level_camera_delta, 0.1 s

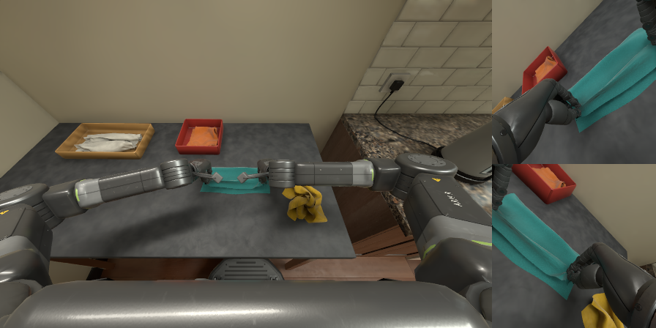R 65 554 341, 0 100 0, -14 0 99, 0, tips 16 42 124, 22 51 126, 4 51 126, -13 47 122, -28 49 109. L -152 555 341, 0 100 0, -14 0 -99, 0, tips 16 -41 125, 22 -53 126, 2 -46 125, -13 -47 122, -27 -49 109. Base. Head 0 53. Camera 593, 0 80 60, 100 0 0

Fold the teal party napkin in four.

R500504494500500500500t504535481i497479490m501490495r500500500l500501500 L501503494t503465480i497521490m503508495l500499500 B500500500
